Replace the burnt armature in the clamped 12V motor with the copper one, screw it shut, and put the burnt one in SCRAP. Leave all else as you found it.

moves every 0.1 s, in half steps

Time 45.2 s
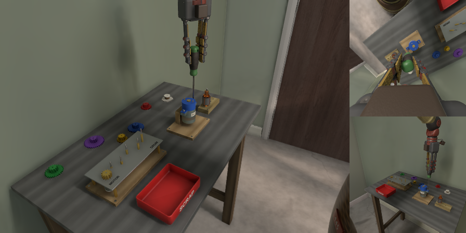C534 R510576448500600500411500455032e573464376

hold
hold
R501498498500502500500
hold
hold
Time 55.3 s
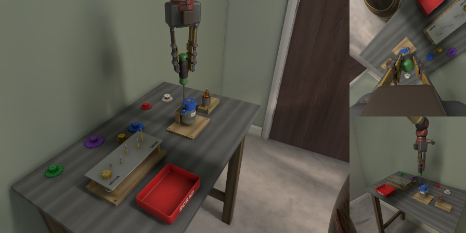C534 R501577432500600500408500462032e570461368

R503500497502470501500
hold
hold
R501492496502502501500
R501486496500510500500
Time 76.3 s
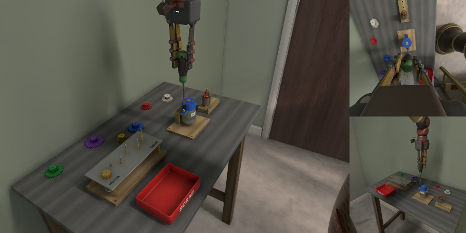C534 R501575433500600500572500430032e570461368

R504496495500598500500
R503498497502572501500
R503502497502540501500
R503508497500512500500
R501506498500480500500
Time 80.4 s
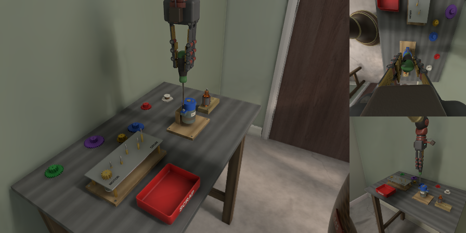C534 R500575432500600500416500554032e570461367

R498496499500620500500
R499496502500620500500
R500496500500620500500
R499494502500620500500
R502496501500620500500
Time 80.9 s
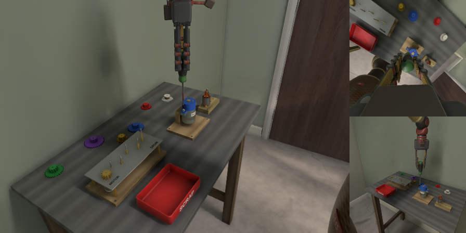C534 R499575433500600500505500600032e570461368

R502496501500620500500
R504496501500620500500
R504494501500620500500
R506496499500620500500
R506496499500620500500
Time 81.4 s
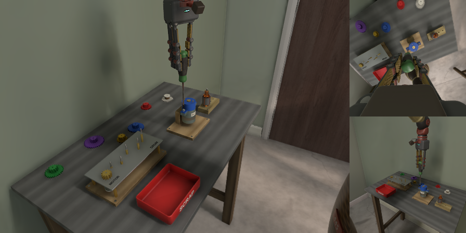C534 R500575434500600500589500546032e570461368

R506496499500620500500
R506496499500620500500
R505496497500620500500
R505496497500620500500
R505496494500620500500
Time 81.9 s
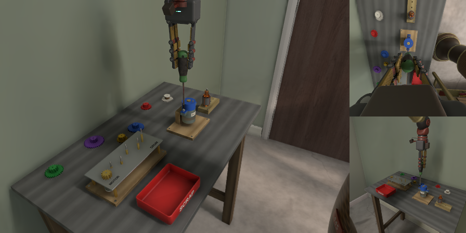C534 R501575434500600500585500447032e570461368

R505496494500616500500
R504496495500598500500
R503498497500572500500
R503504497500540500500
R503508497500512500500
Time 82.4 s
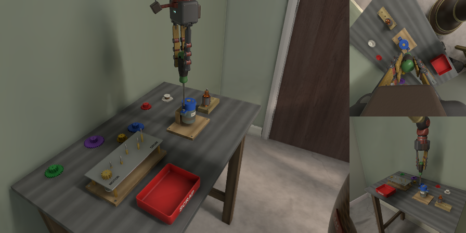C534 R501576434500600499536500407032e571461368

R503506497502480501500
R501500498503452500500
R500500500503418500500
R497500500501394498500
R497500500500382500500
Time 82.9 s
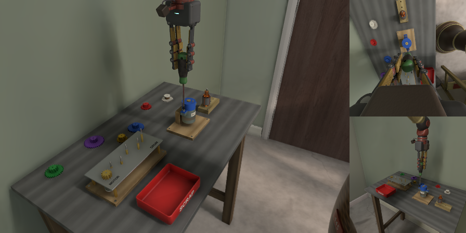C534 R501576434500600500576500435032e570462369

R498500499502380501500
R498500499502378501500
R498500496502378501500
R497500497502378501500
R498500496502378501500
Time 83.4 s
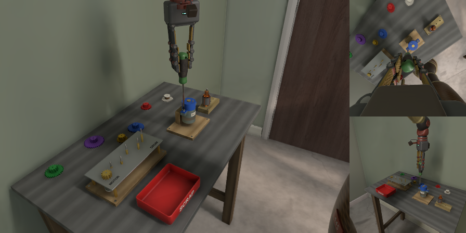C534 R500576434500600500590500543032e570462369

R498500496502378501500
R499500494502378501500
R501500493502378501500
R501500493503378500500
R501498493503378500500
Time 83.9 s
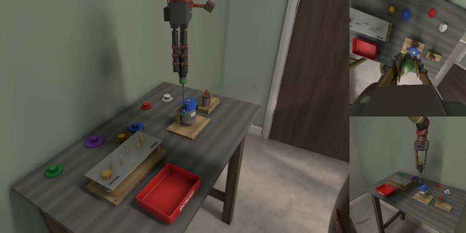C534 R499576433499600500508500600032e569462369

R502498494503378500500
R502498494502378501500
R504498495502380501500
R504498495502380501500
R504498495503380500500
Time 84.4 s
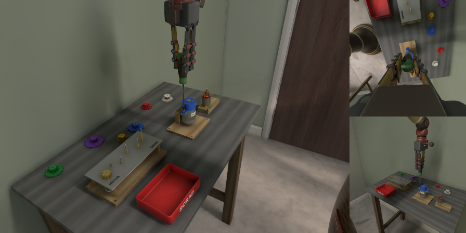C534 R500576432500600499418500557032e570462368

R505498497503380500500
R505498497502380501500
R507498498502380501500
R507498498502386501500
R504498498502426501500
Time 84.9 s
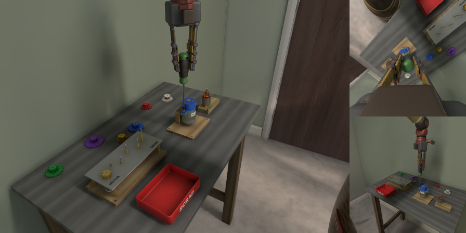C534 R501576432500600500408500461032e570461368

R503498497502468501500
hold
hold
R500496497500508500500
R501492496500512500500
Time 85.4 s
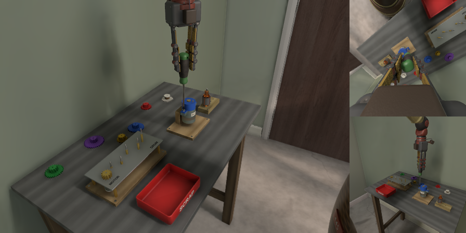C534 R501576432500600500409500458032e570461368

R501480496
R503466497
R502452504503512500500
R505448509503526497500
R506454521507550495500
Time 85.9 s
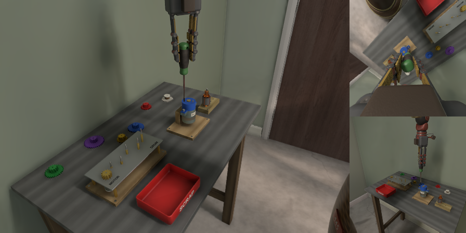C534 R501567433501600501404501471032e572458366

R508464528508570494500
R509478533511586493500
R509486536514594496500
R509488536518598497500
R509490536518600497500
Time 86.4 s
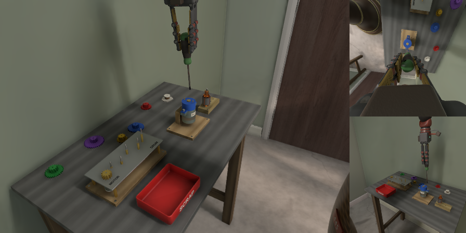C534 R503564442508599507408505539032e570460368

R509490536521600499500
R511494537522600502500
R509494536523598503500
R509494536525598505500
R509498536527596504500
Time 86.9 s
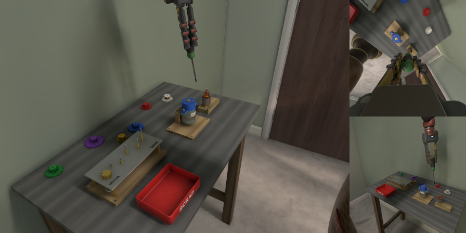C534 R505563453518597515478489597032e567465372

R509498536529596506500
R510498534529596508500
R510496534532596511500
R510498534534594512500
R510500534535594514500
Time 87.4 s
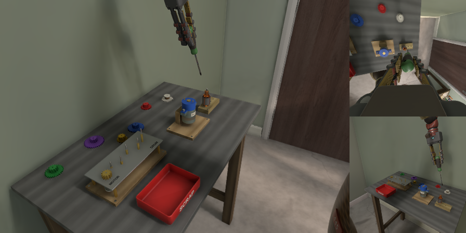C534 R507564461525594522549468581032e563470376

R509502536537594515500
R508504535537592515500
R506504534540590517500
R506506534542590519500
R507506532543590520500
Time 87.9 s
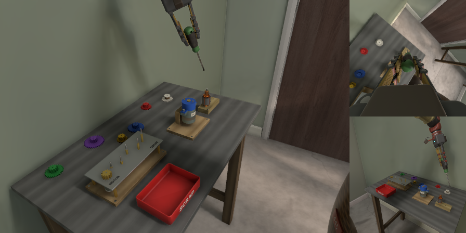C534 R509566472534589530594465499032e560477380

R509504533545588521500
R510506532546586522500
R509510530546584522500
R507526524542576521500
R505546519539564519500
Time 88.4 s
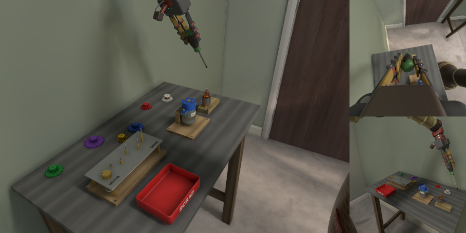C534 R510571480541584535570495429032e556487384

R505574509530546514500
R502598501522532511500
R501610496515520507500
R501612496511514506500
R501594496506508505500
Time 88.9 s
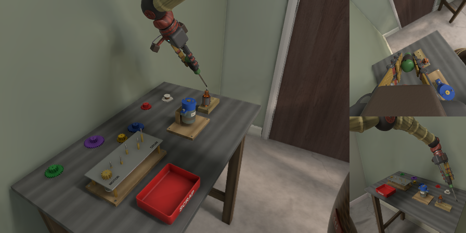C534 R510597481544581538552511415032e552500387

R501572496
R501540496
R502520494502500501500
R498514493
R489520488
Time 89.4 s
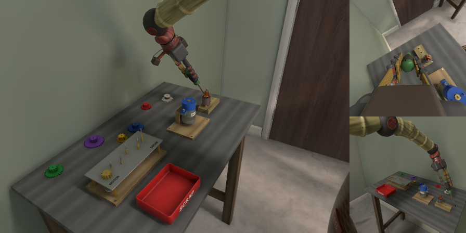C534 R510606481543582538551513415032e550506388

R474530484
R462542480
R458552479
R461554481
R466560482
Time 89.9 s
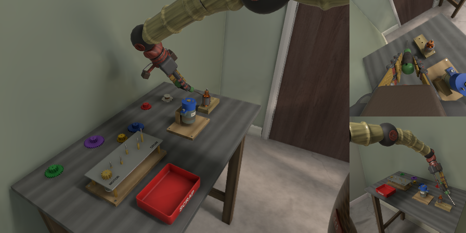C534 R500617477546580539551513415033e543519387

R470564486
R478566489
R482562493
R489550494
R494538495
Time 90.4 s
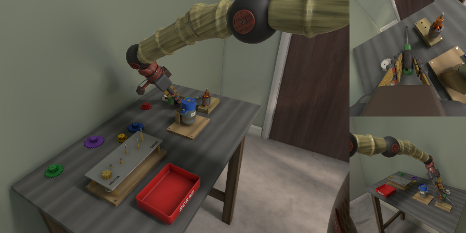C534 R494632475545581539551513415033e539534387

R498522496
R500512497
hold
hold
hold
R504498495499500502516
